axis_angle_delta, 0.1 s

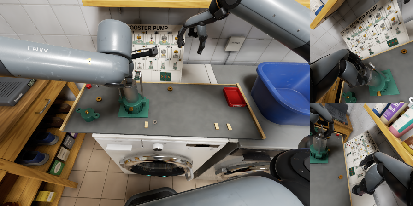R 583 -255 276, 0 -1 -100, 81 58 -1, 67, tips 16 5 124, 27 88 125, 6 89 125, -13 41 67. L 526 2 208, 0 0 -100, -100 -9 0, 31, tips 17 -23 124, 26 -70 125, 6 -71 124, -13 -40 67. Base. Head -12 52. Camera 124 -15 546, 61 -13 -78, -21 -98 0

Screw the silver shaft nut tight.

right position: 0.0 -0.1 0.0; gripper: 6.8; thumb: 0.0 -0.1 0.0; index: 0.0 0.0 0.0; middle: 0.0 0.0 0.0; ring: 0.0 0.0 0.0
left position: 0.0 -0.1 0.0; rotation: 0.81 0.34 -0.47 0.1; gripper: 2.9; thumb: 0.0 -0.3 0.0; index: 0.0 0.2 0.0; middle: 0.0 0.2 0.0; ring: 0.0 0.0 0.0
base: 0.0 0.0 0.0
